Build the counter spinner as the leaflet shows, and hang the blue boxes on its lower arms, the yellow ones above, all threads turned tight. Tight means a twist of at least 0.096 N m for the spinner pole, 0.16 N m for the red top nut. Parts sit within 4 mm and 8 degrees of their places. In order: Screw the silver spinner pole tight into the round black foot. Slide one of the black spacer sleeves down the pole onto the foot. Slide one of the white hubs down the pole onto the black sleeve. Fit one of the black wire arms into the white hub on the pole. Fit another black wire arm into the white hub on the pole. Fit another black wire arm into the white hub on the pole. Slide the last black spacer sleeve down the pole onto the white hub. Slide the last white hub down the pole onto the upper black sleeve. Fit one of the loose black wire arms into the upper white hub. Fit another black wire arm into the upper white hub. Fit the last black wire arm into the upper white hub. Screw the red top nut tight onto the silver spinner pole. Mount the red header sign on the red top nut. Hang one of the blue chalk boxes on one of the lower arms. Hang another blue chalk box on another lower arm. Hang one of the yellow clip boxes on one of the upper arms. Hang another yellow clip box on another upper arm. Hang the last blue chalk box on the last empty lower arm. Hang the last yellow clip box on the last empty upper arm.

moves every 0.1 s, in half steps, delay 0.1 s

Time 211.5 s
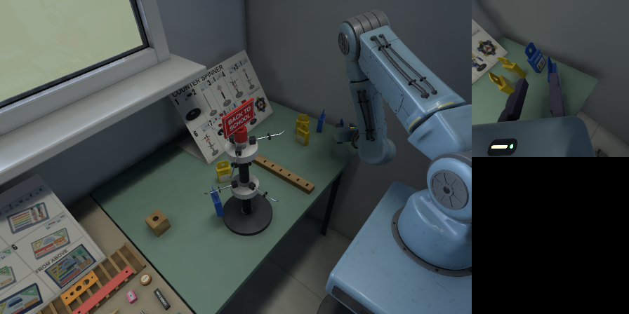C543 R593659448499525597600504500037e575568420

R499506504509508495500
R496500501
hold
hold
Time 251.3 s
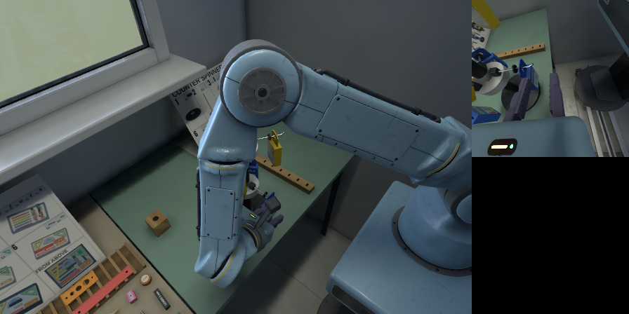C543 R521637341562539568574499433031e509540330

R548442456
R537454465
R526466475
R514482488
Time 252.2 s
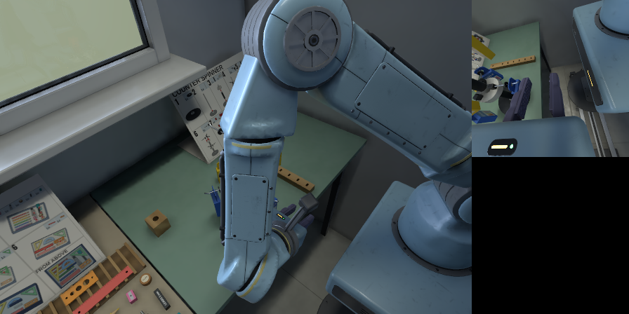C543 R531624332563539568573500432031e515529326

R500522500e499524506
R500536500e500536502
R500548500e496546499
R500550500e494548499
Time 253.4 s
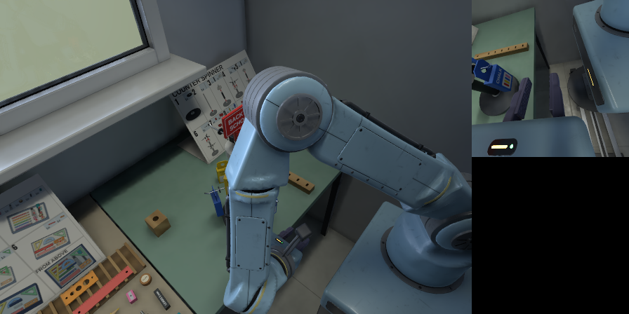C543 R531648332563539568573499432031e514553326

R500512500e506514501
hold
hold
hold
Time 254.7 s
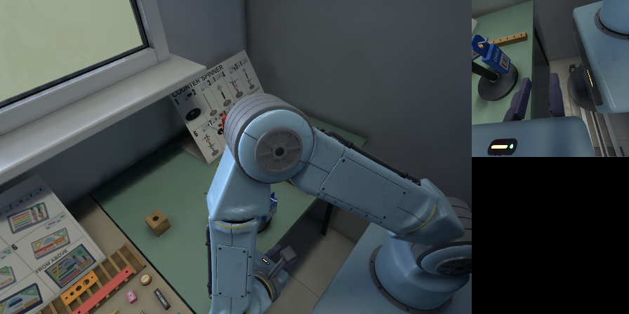C543 R521651321563539568573499432031e505557316

B500560501
B500563501
B500564501
B500564501
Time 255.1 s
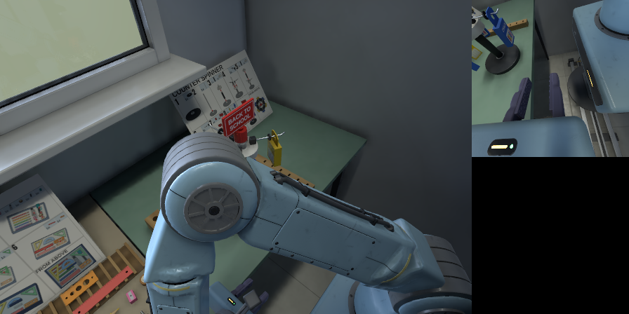C543 R501651299562539568574499432031e483557291

B501561500
B501556500
B500549501
B500542501
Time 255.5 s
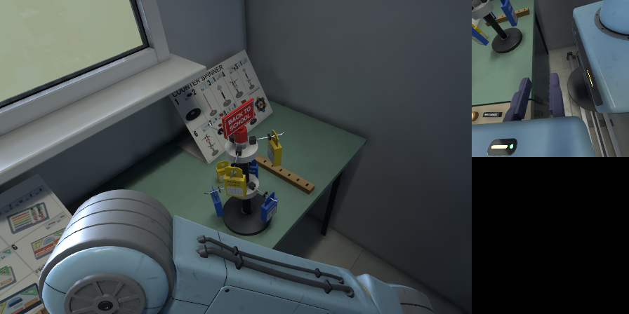C543 R484652282562539568574499433031e469557277

B500534501
B500524500
B500513500
hold
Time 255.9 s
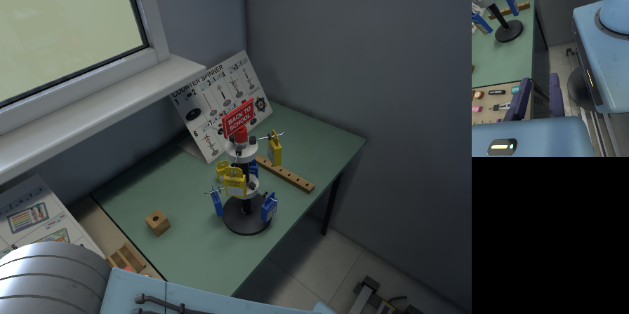C543 R473652270562539568574499433031e458557264

hold
hold
hold
hold
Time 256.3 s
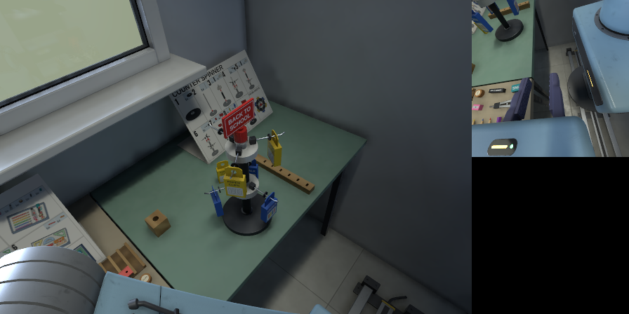C543 R473652270562539568574499433031e458557265

R497494524500502500500
R491486553502506498500
R487484581506514499500
R484486599508522497500
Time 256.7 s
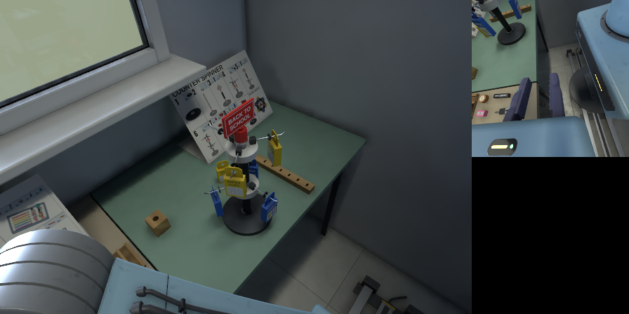C543 R472650278565537566571500430031e459556268

R484486613509526495500
R486488617509526495505
R485490619509524495500
R485492619509522495500
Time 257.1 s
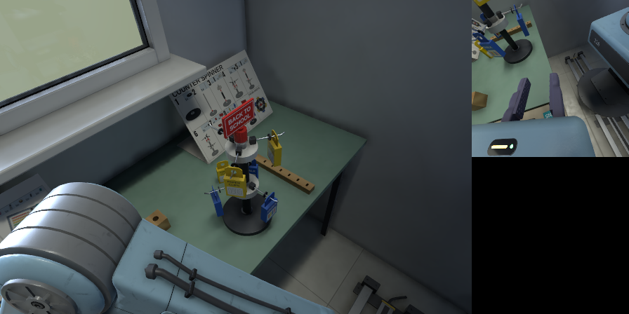C543 R469647302578531554556503417036e461556280

R485494619506520497500
R486496617506518497500e498528558
R487496621505518497500
R489500622505516497500
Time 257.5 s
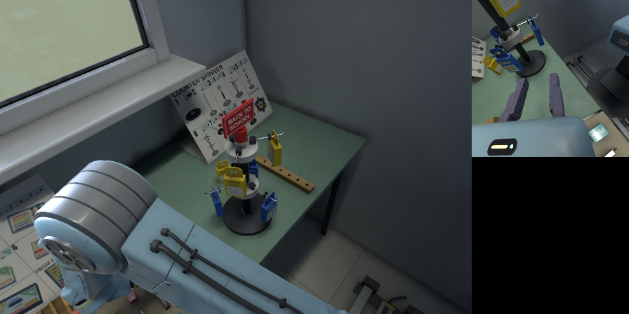C543 R465646328587526543543506410036e461560293

R491500620505514497500
R491502620503514494500
R491504622501512496500
R493508622501510496500
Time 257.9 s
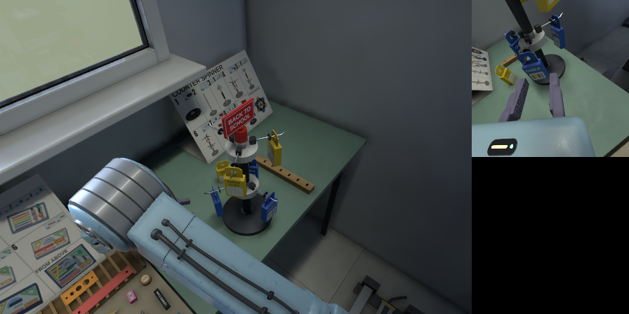C543 R464646355592522532531506405036e459570304

R497510621499508496500
R499514621499504496500
R502518615499502496500
R507522610497502495500
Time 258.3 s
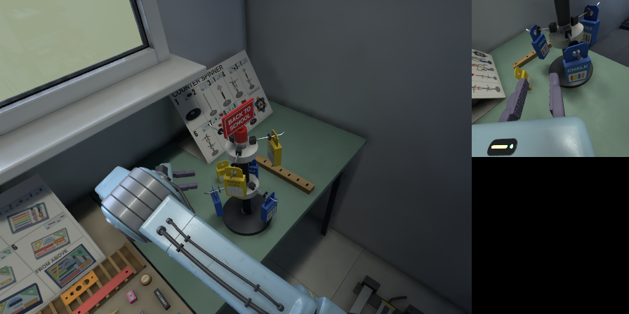C543 R463648382594520526526505403036e458587316

R516532603495500495500
R523542598495498495500
R524542572496496497500
R524540544496496497500
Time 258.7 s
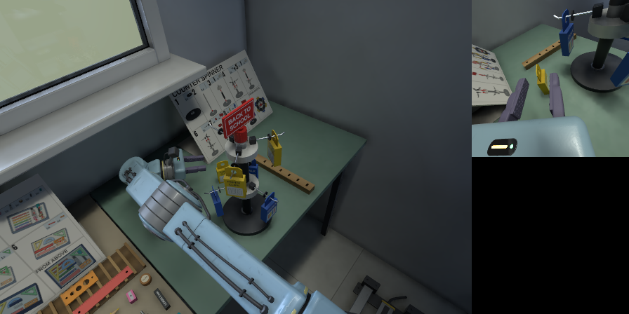C543 R468655404595517524525500403036e461610329

R515524520
hold
hold
hold
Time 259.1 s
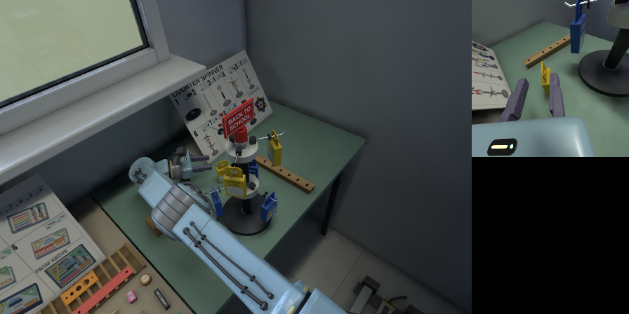C543 R470659408595517526526499403036e464617333

R500502500
hold
R500510500
R498530500
R500548500500498500500
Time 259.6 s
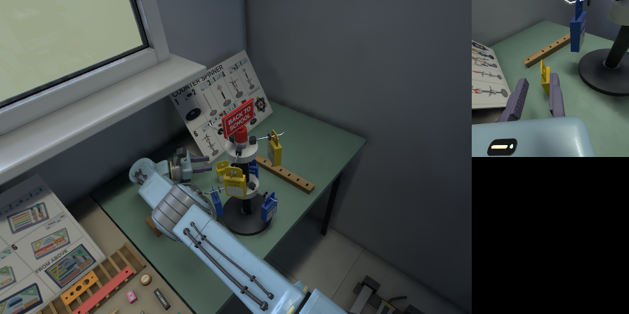C543 R470661408595517526526499404036e464618333

R510558503
R521552507502498500500e514526512
R535534513e518498515
R538512515
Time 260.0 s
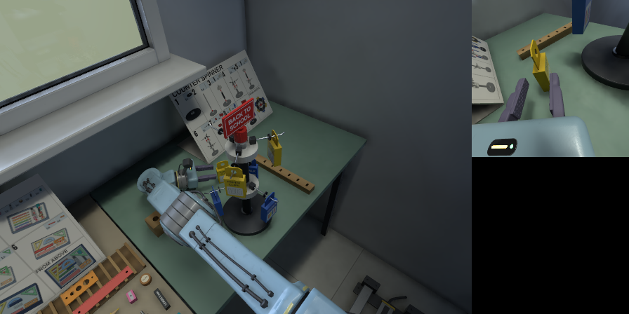C543 R473672409595517527528500404036e466626335

R530506516
R518506515
R509502509
hold
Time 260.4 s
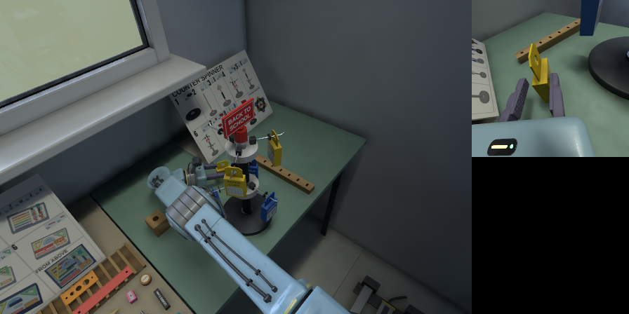C543 R479673412595517527528500404036e469625338

hold
R500500500500500500464
hold
hold
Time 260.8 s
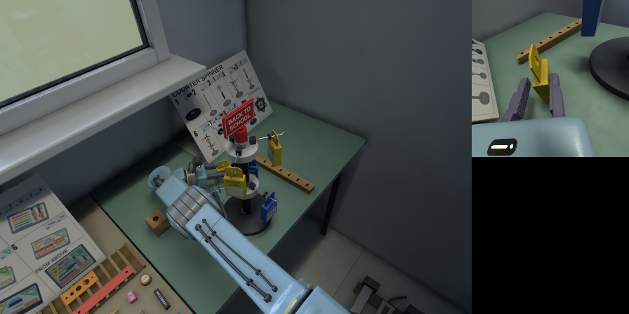C543 R479673412595517527528500404021e469625338

hold
hold
hold
R498496500
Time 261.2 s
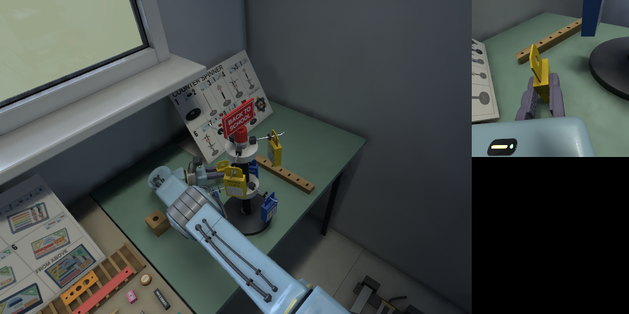C543 R479673412595517527528500404018e469625338

R498486500
R500478498
R502476498
R500482500
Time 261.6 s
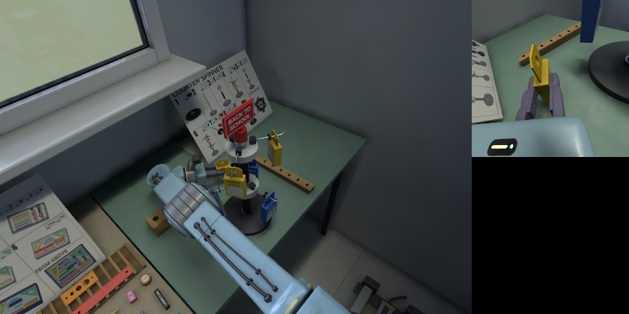C543 R479669412595517527528500404018e469620338

R500492500
hold
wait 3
R502500502
hold
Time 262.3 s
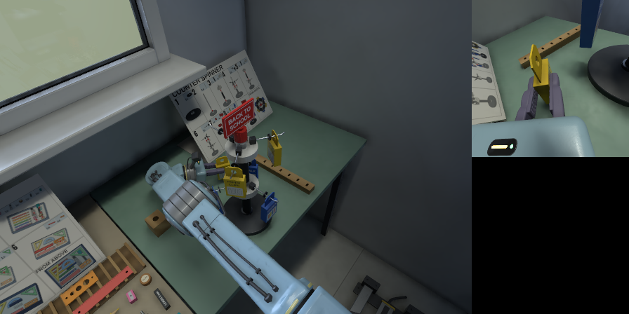C543 R479668412595517527528500404018e469620338

hold
hold
R498474498500494500500
R497442495500490498500
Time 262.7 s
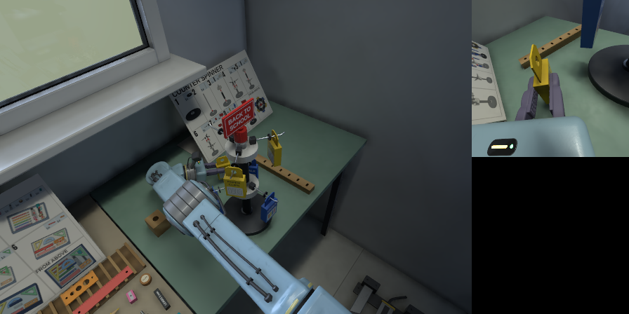C543 R480668412595517528528499404018e468616337

R491412489502482498500
R488396484503476496500e497368465
R485380478502472498500
R483380477502470500500
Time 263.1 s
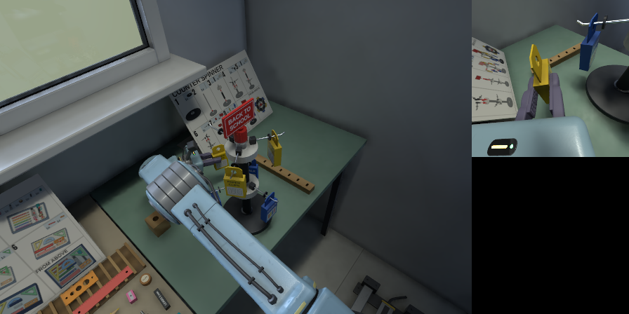C543 R478647409589515542543500410018e468589330

R482380473500468500500
R484384471498468500500
R490400468498468502500
R498422467497470504500e549400450
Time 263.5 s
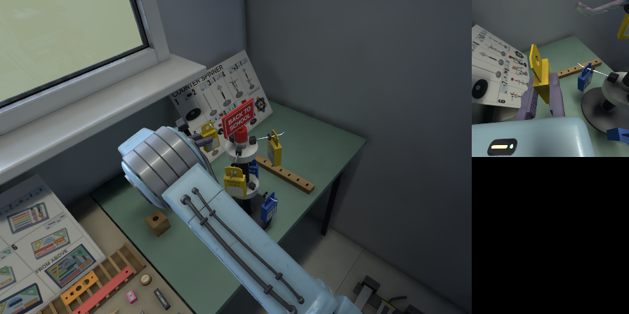C543 R474625404578515560561500421018e471568319

R513462467497482504500
R522498475
R514508486
hold
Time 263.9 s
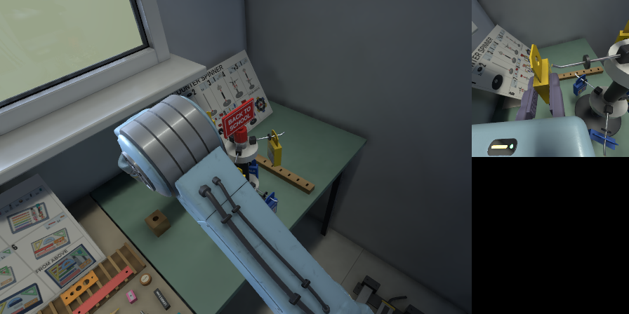C543 R476616397568518571572500431018e479553311

hold
hold
R505506493500498500500
R510512485500496500500
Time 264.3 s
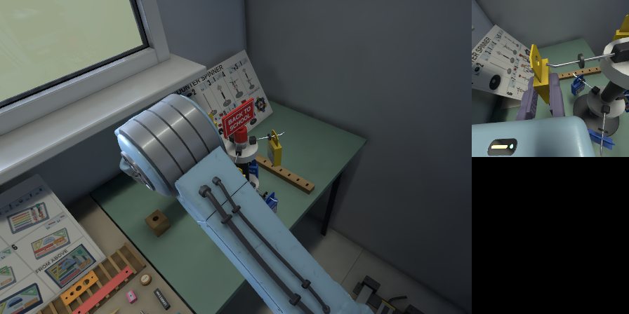C543 R477616397568518571572500430018e479552311

R515514482
R517512482
R519508482
R519506482
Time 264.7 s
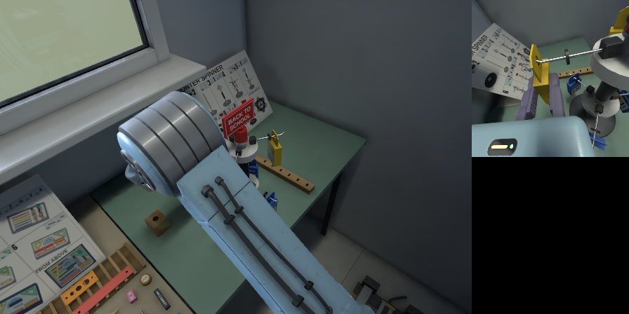C543 R480618393567518572573500432018e480551310

R514508486
R509512491500500500513
hold
hold
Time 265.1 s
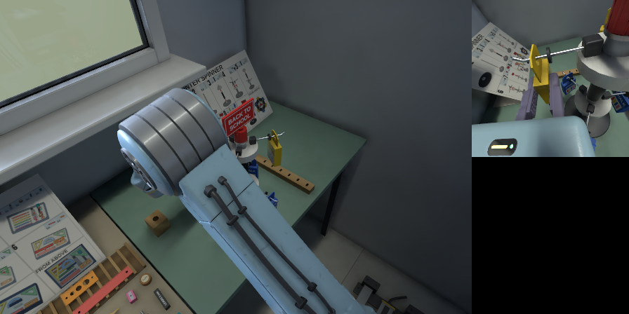C543 R483620390567518572573500432019e481550309

hold
hold
R505502497
R507502493
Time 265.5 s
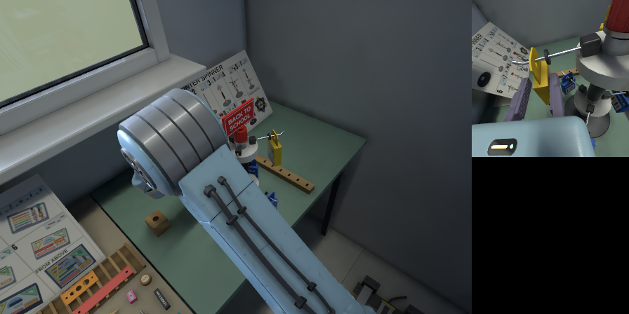C543 R483620390567518572573500432031e481550309

R505500495
hold
hold
R486496484
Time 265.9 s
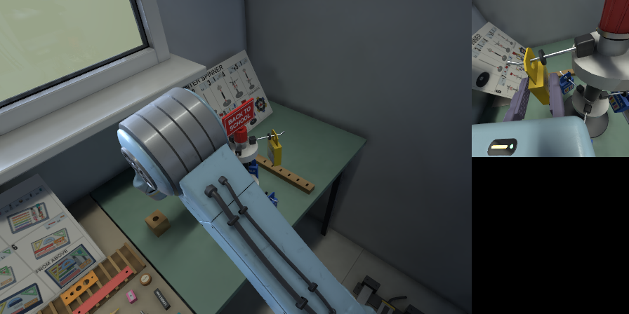C543 R484620389567518572573500432031e481549309

R470492468
R457490458
R449492457500500500540
R434496448e476506472
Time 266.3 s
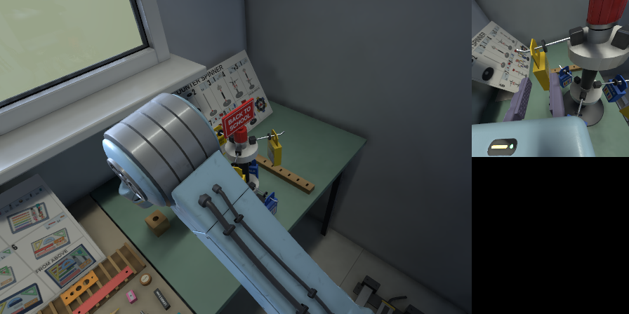C543 R475619381567518572573500432031e477548303

R423500443e470512470
R421500443e464516467
R423500445e462518466
R438500455e469516474
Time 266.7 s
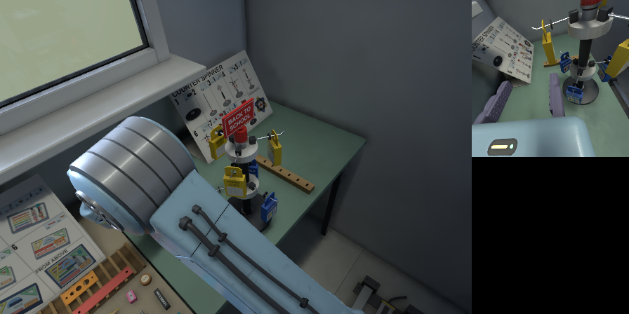C543 R460618370567518572573500432071e472551298

R458502470
R480500485
hold
hold
